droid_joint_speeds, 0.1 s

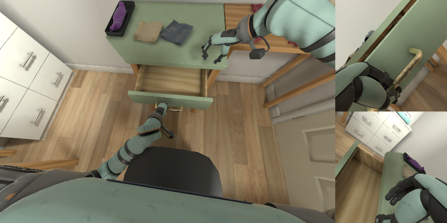R joints 79 62 -51 107 109 -70 12, 549 -96 869, 2 5 -100, 40 92 6, 28, tips 13 19 104, 17 59 105, 4 60 106. L joints 4 12 -40 129 -7 -80 60, 400 69 663, 27 -3 -96, -96 10 -27, 0, tips 15 -42 101, 21 -46 105, 6 -37 103. Torso joints 127. Base. Camera 210 10 1201, 32 8 -94, 13 -99 -4

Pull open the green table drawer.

[0.00, 0.00, 0.00, 0.00, 0.00, 0.00, 0.00, 0.65, 0.000, 0.000, 0.000, 0.000, 0.000, 0.000, 0.000, 0.000, 0.000, -0.03, -0.02, 0.01, 0.04, 0.06, -0.08, -0.04, 0.99, 0.000, 0.000, 0.000, 0.000, 0.000, 0.000, 0.000, 0.000, 0.000, 0.000, 0.000, 0.000, 0.00]
